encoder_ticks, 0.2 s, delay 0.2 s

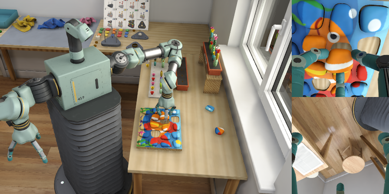R joints 109 80 -78 136 -118 138 108, 279 -358 262, 0 0 -100, 17 99 0, 142, tips 0 -82 147, 71 41 147, -71 41 147. L joints 55 89 -72 140 -133 96 106, 269 385 59, 0 0 -100, 12 99 0, 46, tips 0 31 146, 28 -16 147, -26 -16 146. Torso joints 322. Base. Camera 1162 -453 1181, -61 48 -63, 60 80 2
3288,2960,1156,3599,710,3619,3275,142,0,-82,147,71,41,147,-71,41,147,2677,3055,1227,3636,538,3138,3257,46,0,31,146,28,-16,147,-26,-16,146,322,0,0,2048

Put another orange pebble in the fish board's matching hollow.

3288,2960,1157,3599,710,3619,3275,142,0,-82,147,71,41,147,-71,41,147,2664,3054,1217,3625,532,3113,3270,31,0,21,143,13,-7,142,-13,-8,142,322,0,0,2048
